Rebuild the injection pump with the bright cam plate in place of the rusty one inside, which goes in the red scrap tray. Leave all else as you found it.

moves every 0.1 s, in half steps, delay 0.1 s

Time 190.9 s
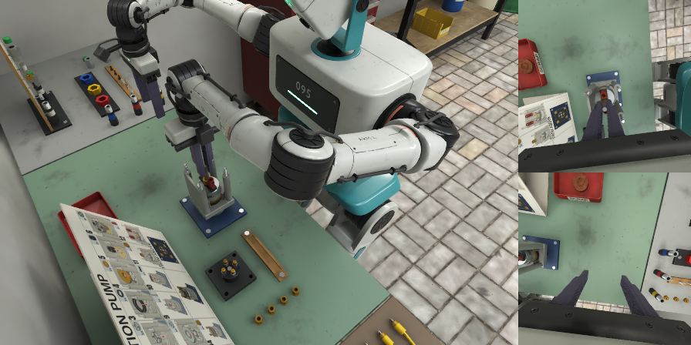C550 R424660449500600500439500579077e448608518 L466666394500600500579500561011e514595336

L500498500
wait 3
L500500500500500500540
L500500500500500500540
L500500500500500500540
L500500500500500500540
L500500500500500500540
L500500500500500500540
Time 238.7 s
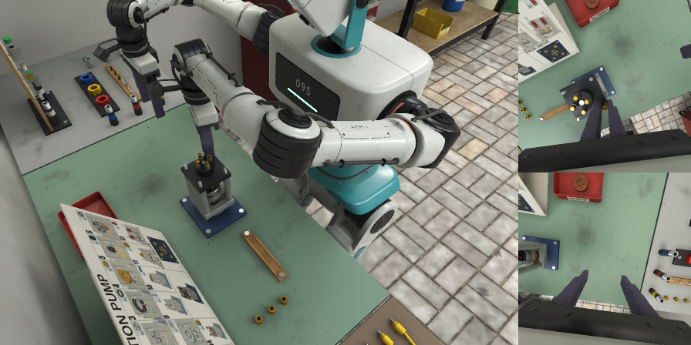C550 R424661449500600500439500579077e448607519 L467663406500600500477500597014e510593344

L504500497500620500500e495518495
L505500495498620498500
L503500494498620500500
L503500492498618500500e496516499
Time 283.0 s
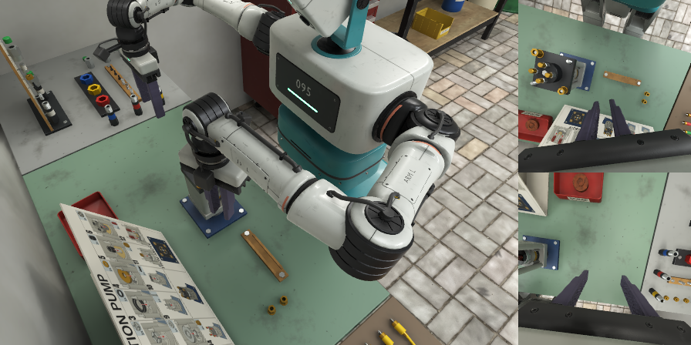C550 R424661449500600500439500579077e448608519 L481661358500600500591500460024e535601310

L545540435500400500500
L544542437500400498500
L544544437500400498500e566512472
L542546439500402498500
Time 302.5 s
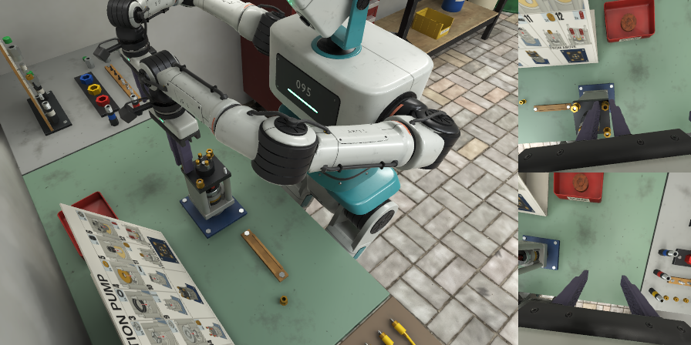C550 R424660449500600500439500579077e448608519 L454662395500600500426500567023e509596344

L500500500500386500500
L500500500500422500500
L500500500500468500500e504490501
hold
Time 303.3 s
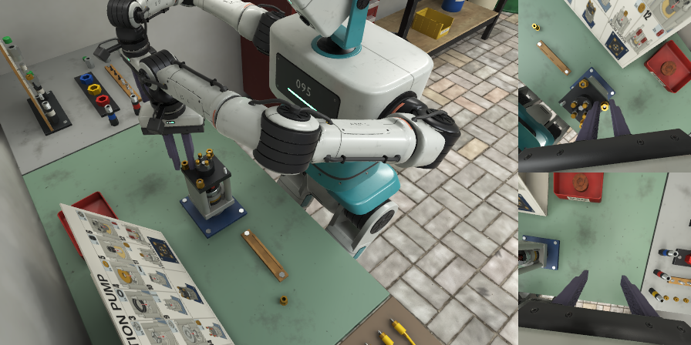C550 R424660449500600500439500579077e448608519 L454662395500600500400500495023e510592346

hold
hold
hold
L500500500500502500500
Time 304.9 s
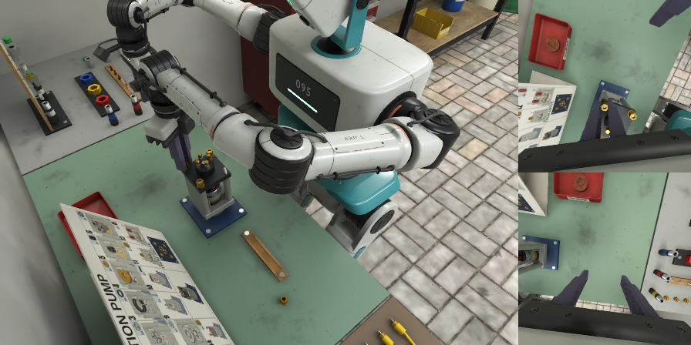C550 R424661449500600500439500579077e448608519 L453663396500600501551500586014e508601344

L503500494498616500500
L501500494498616500500
L501502494498616500500e498508500
L501502494498616500500
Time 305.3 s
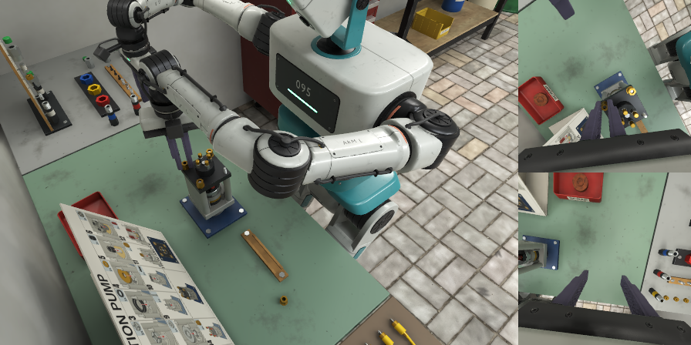C550 R424660449500600500439500579077e448608519 L454663396500600501599500516014e508603344

L499502494498616500500
L499502494500616502500e501504496
L499502494500616502500
L499502494498616502500
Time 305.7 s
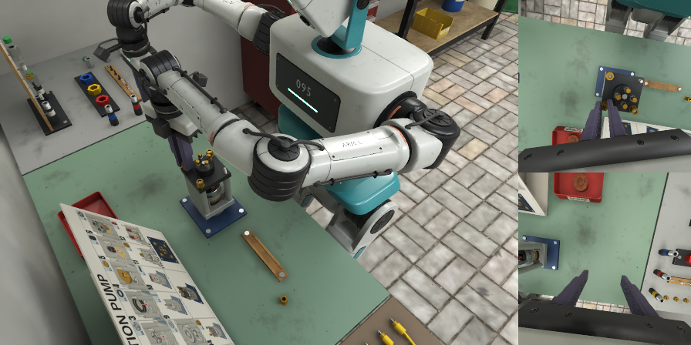C550 R424660449500600500439500579077e448608519 L454663396500600501575500434014e507605343

L497502494498616502500
L497502496500616502500e500502498
L497500496500614502500
L497500496500612502500
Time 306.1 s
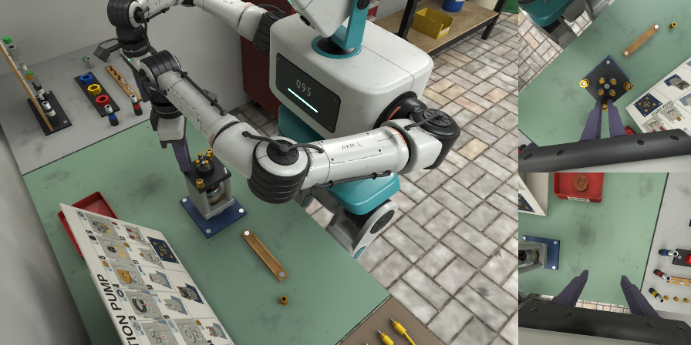C550 R424660449500600500439500579077e448608519 L454663396501600500498500400014e507606343

L496500497500578502500
L496500497
hold
L496500497500500502500
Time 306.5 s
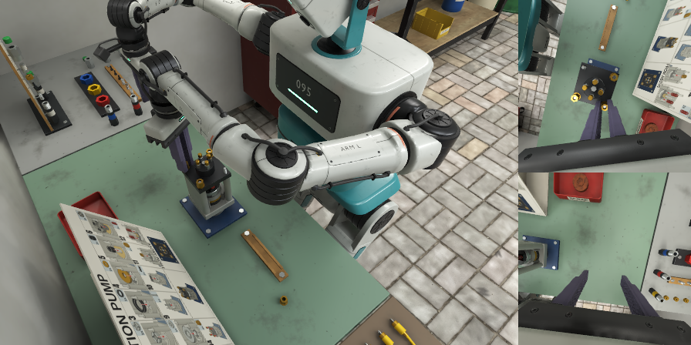C550 R424660449500600500439500579077e448608519 L454663395501600500455500411014e507608344

hold
hold
L496500497500498502510
L496500497500498502509
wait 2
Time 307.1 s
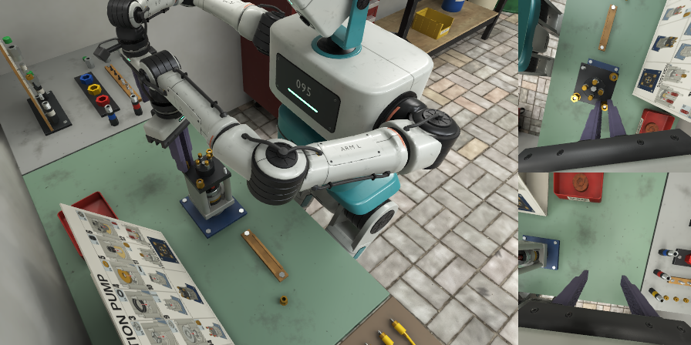C550 R424660449500600500439500579077e448608519 L454663395501600500454500411014e507608344

L500500500500496500500
L500500500500460500500
L500500502500414500500e504492497
L500500500500390500500
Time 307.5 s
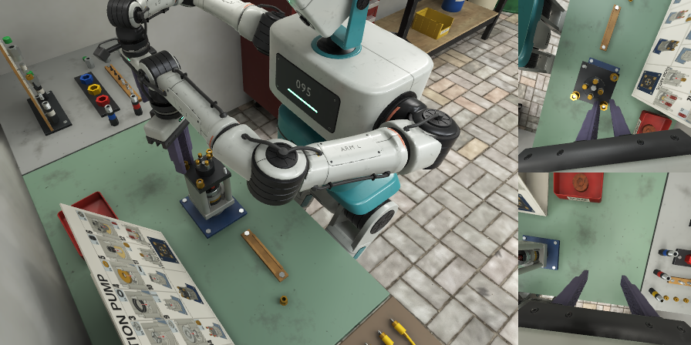C550 R424660449500600500439500579077e448608519 L454663395500600500465500406023e507608343

L500500500500384500500
L500500500500384500500e502492498
L500500500500384500500
L500500500500384500500
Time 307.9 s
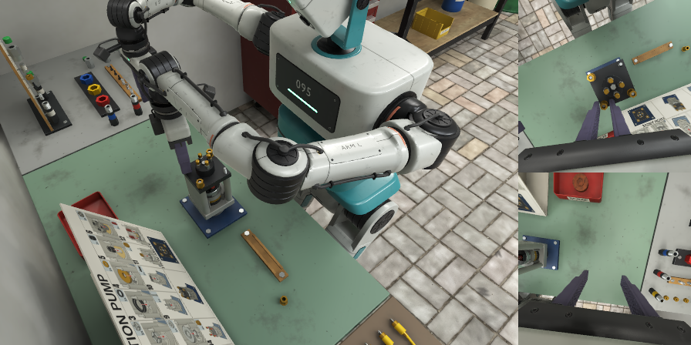C550 R424660449500600500439500579077e448608519 L454663395500600500547500412023e507606343

L500500500500384500500e502490500
L500500500500384500500
L500500500500384500500
L500500500500384500500e502488502
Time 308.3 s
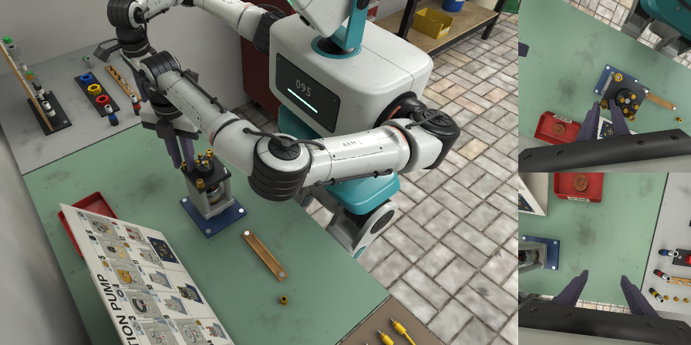C550 R424661449500600500439500579077e448608519 L454663395500600500598500479023e507604343

L500500500500384500500
L500500500500384500500
L500500500500384498500e502488502
L500500500500384500500
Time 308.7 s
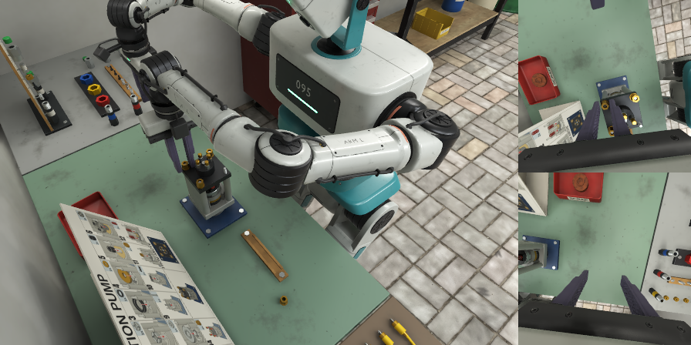C550 R424660449500600500439500579077e448608519 L454663395500600500579500562023e508602343

L500500500500384500500
L500500500500384500500e504486503
L500500500500382500500
L500500500500384500500
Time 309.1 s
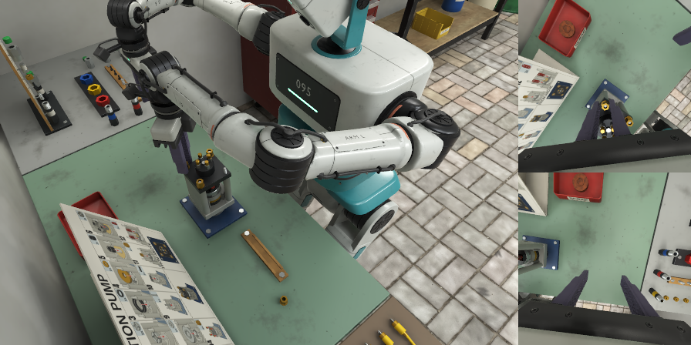C550 R424661449500600500439500579077e448608519 L454663395500600500504500600023e508599344

L500500500502384500500e504484501
L500498500502384500500
L500500500500384500500
L500500500500384500500e503482506
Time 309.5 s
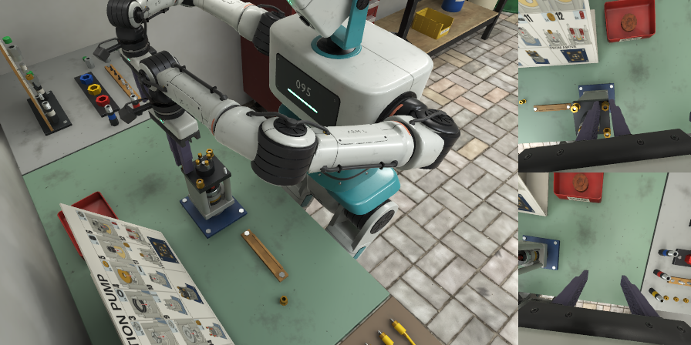C550 R424660449500600500439500579077e448608519 L454663395500600500425500567023e509596344

L500500500500386500500
L500500500500422500500
L500500500500470500500
hold
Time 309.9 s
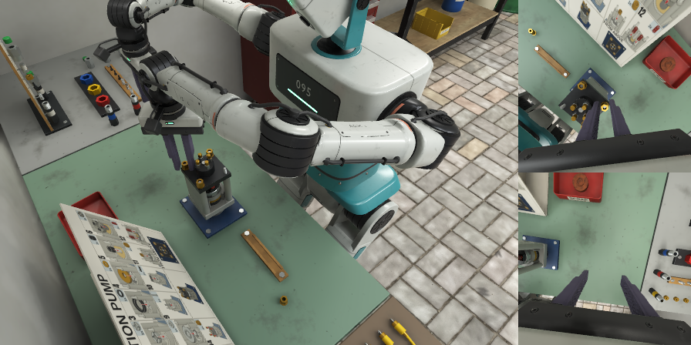C550 R424660449500600500439500579077e448608519 L454663395500600500400500497023e510593345

hold
L500500500500500500477
hold
hold
hold
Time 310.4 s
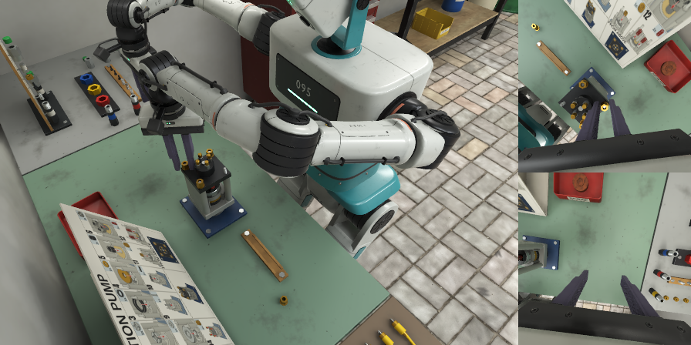C550 R424660449500600500439500579077e448608519 L454663395500600500400500494019e510593345

L500500500500504500500
L500500500500540500500
L500500500500586500500e499510496
L500500500500610500500
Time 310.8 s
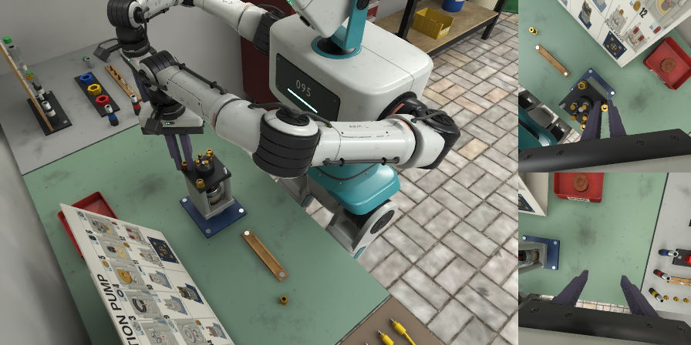C550 R424660449500600500439500579077e448608519 L454663395500600500400500507014e510594345

L500500500500614500500
L502500500500616500500e497514496
L502500500500616500500
L502500498500616500500
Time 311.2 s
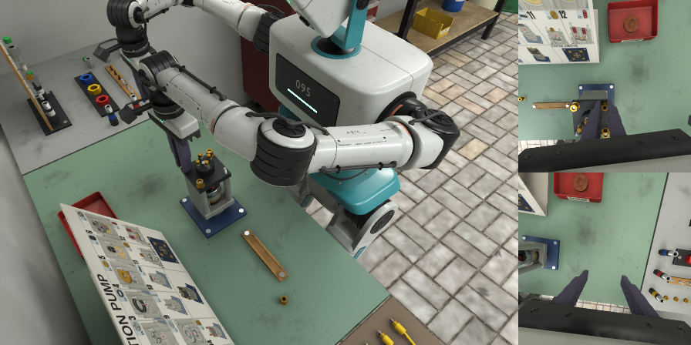C550 R424660449500600500439500579077e448608519 L453663395500600500439500579014e509597344

L502500498500616500500e499512496
L504500499500616500500
L504500497500616500500
L504500497500616500500e499512496
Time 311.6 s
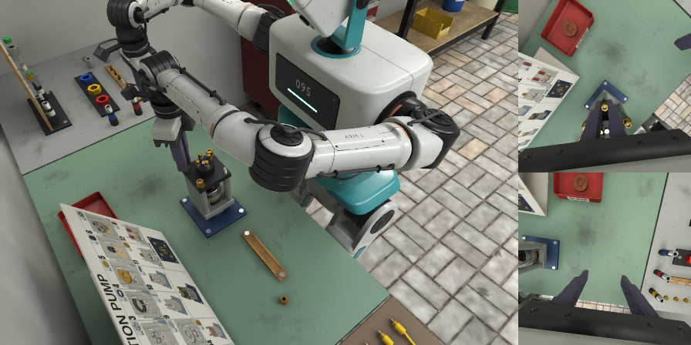C550 R424661449500600500439500579077e448608519 L453663396500600500521500598014e508600344

L503500494498616500500
L503500494498616500500e498506500
L503500494498616500500
L501500492498616500500
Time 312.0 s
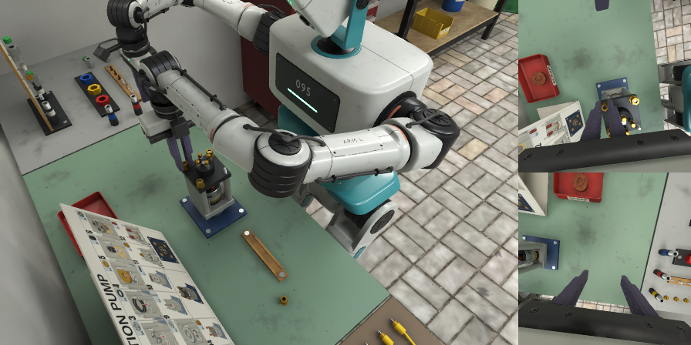C550 R424660449500600500439500579077e448608519 L454663396500600501588500547014e508603343

L501500492498616500500e500506498
L499500492498616502500e500502498
L499500492498616502500e500504498
L499500492498616502500e501510496
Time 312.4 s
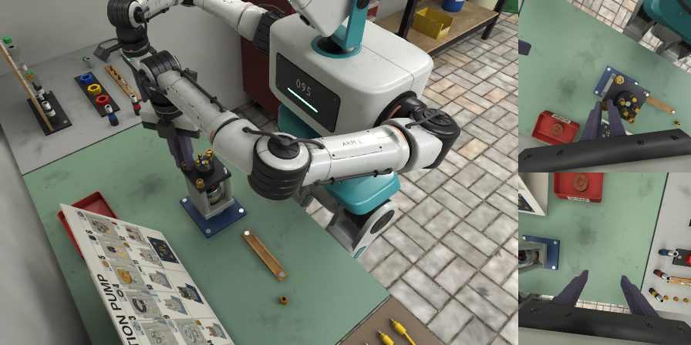C550 R424660449500600500439500579077e448607519 L454663396500600501593500462014e507604343

L497500494500616502500e501508496
L497500494500614502500
L497500494500614502500
L497500496500616502500e500504498
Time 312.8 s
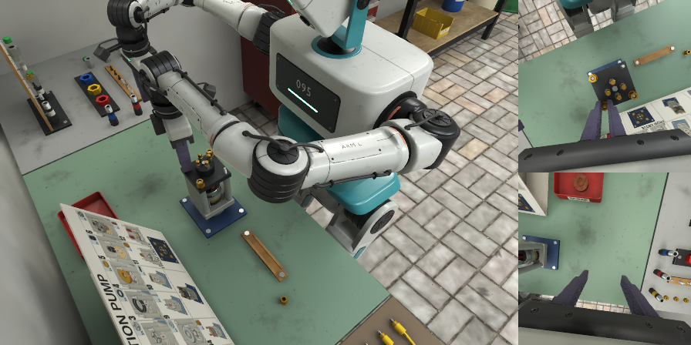C550 R424660449500600500439500579077e448608519 L454663396501600500531500405014e507606343

L497500496500614502500
L496500497500576502500
L496500497500530502500
hold
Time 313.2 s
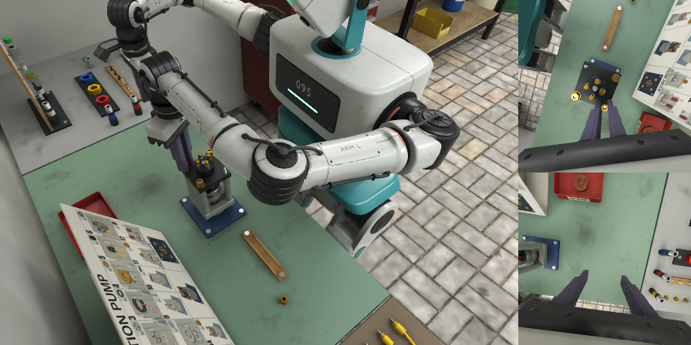C550 R424660449500600500439500579077e448608519 L454663395501600500457500410014e507608344

hold
L496500497500498502510
L496500497500498502509
hold
hold
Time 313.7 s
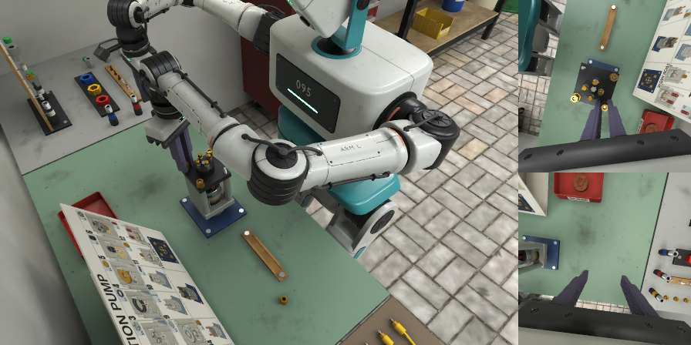C550 R424660449500600500439500579077e448608519 L454663395501600500454500411020e507608344

L500500500500496500500
L500500502500462500500
L500500502500416500500e502494498
L500500500500390500500
